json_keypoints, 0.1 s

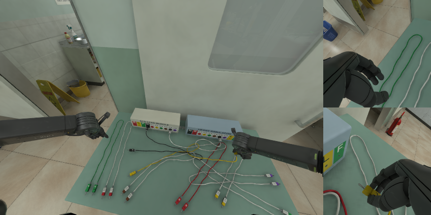R 397 -438 57, 18 11 -98, -14 -98 -14, 8, tips 12 30 104, 20 50 105, 5 50 105, -8 36 47, -18 35 43. L 434 308 174, 1 -30 -95, -48 -84 26, 19, tips 13 -23 104, 20 -55 105, 5 -55 105, -8 -34 55, -18 -33 50. Base. Camera 134 0 694, 70 0 -71, 1 -100 0
{"right": {"points": [375.3, -451.4, 174.6, 399.4, -424.0, 59.4, 395.4, -451.3, 55.4], "thumb": [12.3, 29.6, 104.5], "index": [19.9, 50.3, 105.0], "middle": [5.3, 49.8, 105.5], "ring": [-8.1, 36.2, 46.7], "little": [-18.3, 34.6, 43.1]}, "left": {"points": [432.8, 344.2, 288.0, 424.1, 291.7, 178.7, 443.0, 324.7, 168.5], "thumb": [12.6, -23.2, 104.3], "index": [20.3, -55.2, 105.0], "middle": [5.1, -55.1, 105.1], "ring": [-8.0, -33.6, 55.4], "little": [-17.9, -33.1, 49.8]}, "base": [0.0, 0.0, 0.000]}

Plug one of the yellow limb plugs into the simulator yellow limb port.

{"right": {"points": [382.3, -453.6, 166.0, 405.9, -431.2, 50.0, 402.9, -450.8, 47.3], "thumb": [13.2, 45.9, 98.4], "index": [18.5, 41.9, 102.0], "middle": [4.4, 40.6, 101.5], "ring": [-8.2, 36.4, 46.4], "little": [-18.0, 34.6, 43.2]}, "left": {"points": [432.6, 344.5, 288.0, 423.9, 291.8, 178.8, 442.8, 324.9, 168.4], "thumb": [12.2, -22.9, 104.2], "index": [20.3, -55.1, 105.1], "middle": [5.1, -55.8, 105.6], "ring": [-8.1, -33.6, 55.4], "little": [-17.7, -33.1, 49.9]}, "base": [0.1, 0.0, 0.000]}
